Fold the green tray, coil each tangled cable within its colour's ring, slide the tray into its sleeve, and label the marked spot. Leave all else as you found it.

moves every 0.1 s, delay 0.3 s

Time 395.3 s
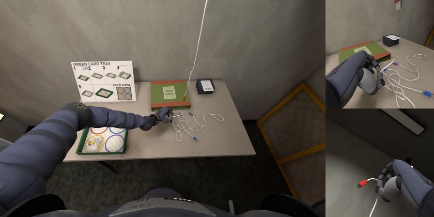C554 R528391357480504598499400503000t517540607i519553608m507545565r490542557l479541552e570483283 L516676360561579507483521404000t518463607i519449608m507455564r490458557l478459552e430590308 E500554

hold
hold
hold
hold
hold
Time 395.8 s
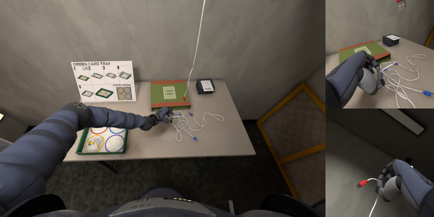C554 R528391357480504598499400503000t517540607i519553608m507545565r490542557l479541552e570483283 L516676360561579507483521404000t518463607i519449608m507455564r490458557l478459552e430590308 E500554

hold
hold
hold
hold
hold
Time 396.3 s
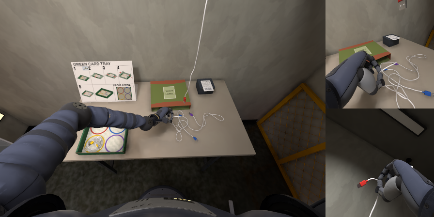C554 R528391357480504598499400503000t517540607i519553608m507545565r490542557l479541552e570483283 L516676360561579507483521404000t518463607i519449608m507455564r490458557l478459552e430590308 E500554

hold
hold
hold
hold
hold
